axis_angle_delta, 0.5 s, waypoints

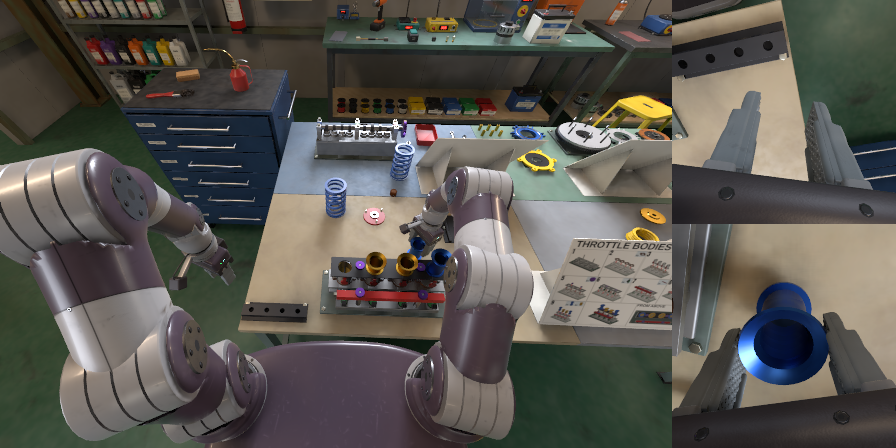R 513 -292 845, 0 0 -100, 88 47 0, 61. L 326 295 993, 0 0 -100, 42 91 0, 38. Base. Head 0 52. Camera 19 -1 1605, 61 0 -79, 0 -100 0

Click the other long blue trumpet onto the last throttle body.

right position: -6.2 1.4 18.1; gripper: 5.1
left position: -0.1 0.0 0.0
base: 0.0 0.0 0.0
head: 0.1 0.0
